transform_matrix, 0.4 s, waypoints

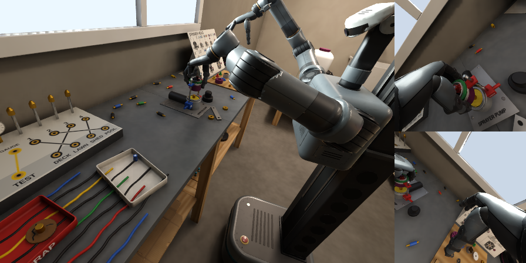R 479 -355 295, 0 0 -100, 100 0 0, 96, tips 17 -13 122, 29 106 123, 6 107 125, -18 107 121. L 592 -76 127, 3 12 -99, -99 15 -1, 50, tips 17 -9 124, 26 -75 125, 6 -76 125, -14 -42 56. Base. Camera 365 735 442, 18 -80 -57, -94 -30 13
right matrix: -0.001 1.000 -0.001 0.479 1.000 0.001 0.001 -0.355 0.001 -0.001 -1.000 0.295; gripper: 0.096; thumb: 0.017 -0.013 0.122; index: 0.029 0.106 0.123; middle: 0.006 0.107 0.125; ring: -0.018 0.107 0.121
left matrix: -0.143 -0.989 0.029 0.592 -0.982 0.145 0.124 -0.076 -0.127 -0.011 -0.992 0.127; gripper: 0.050; thumb: 0.017 -0.009 0.124; index: 0.026 -0.075 0.125; middle: 0.006 -0.076 0.125; ring: -0.014 -0.042 0.056
base: 0.000 0.000 0.000

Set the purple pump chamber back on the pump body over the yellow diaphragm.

right matrix: 0.000 1.000 0.000 0.479 1.000 0.000 0.000 -0.355 0.000 0.000 -1.000 0.295
left matrix: -0.152 -0.988 0.023 0.592 -0.980 0.154 0.129 -0.076 -0.131 -0.003 -0.991 0.089; gripper: 0.035; thumb: 0.018 -0.029 0.122; index: 0.025 -0.065 0.124; middle: 0.006 -0.066 0.123; ring: -0.013 -0.042 0.057
